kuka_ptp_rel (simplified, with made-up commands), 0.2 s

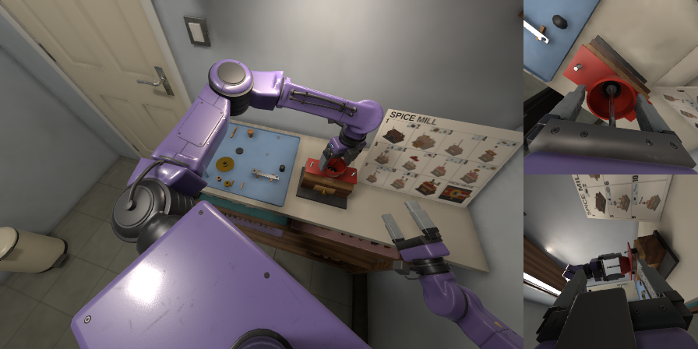R joints 102 71 39 124 96 -41 -93, 490 -147 179, 67 74 0, 0 0 -100, 94. L joints 104 23 69 83 -48 -92 -43, 547 78 155, 0 1 -100, 80 -60 0, 87. Torso joints 810. Base. Head 40 58. Camera 103 44 662, 41 34 -85, 64 -77 0

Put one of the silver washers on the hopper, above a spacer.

R: PTP_REL {A1 0.00, A2 0.01, A3 0.01, A4 0.05, A5 0.05, A6 0.02, A7 -0.09}
L: PTP_REL {A1 0.52, A2 0.12, A3 0.09, A4 0.09, A5 0.58, A6 -0.46, A7 0.09}
L: GRIP(94.0)
